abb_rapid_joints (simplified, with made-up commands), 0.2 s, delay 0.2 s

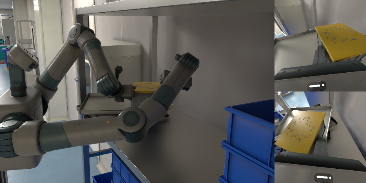R joints 94 13 -49 55 -72 103 -27, 694 -3 138, -18 67 -72, 96 -4 -28, 0. L joints 146 -11 -122 101 107 -102 -32, 550 52 127, 48 76 -44, 87 -49 11, 0. Torso joints 817. Camera 359 -1184 479, 17 95 -25, 98 -17 0
T_ROB_R: MoveAbsJ [94.5,13.2,-48.5,55.1,-71.7,103.2,-27.4], v10, fine, tool0;
T_ROB_R: g_MoveTo 0.0;
T_ROB_L: MoveAbsJ [145.9,-11.0,-122.4,101.1,106.6,-102.5,-32.2], v10, fine, tool0;
T_ROB_L: g_MoveTo 0.0;
Set_torso [817.2];

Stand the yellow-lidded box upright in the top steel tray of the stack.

T_ROB_R: MoveAbsJ [94.8,7.6,-50.2,55.2,-68.9,102.3,-28.0], v200, fine, tool0;
T_ROB_R: g_MoveTo 0.3;
T_ROB_L: MoveAbsJ [148.9,-7.6,-124.1,108.3,109.4,-101.6,-27.0], v150, fine, tool0;
T_ROB_L: g_MoveTo 0.4;
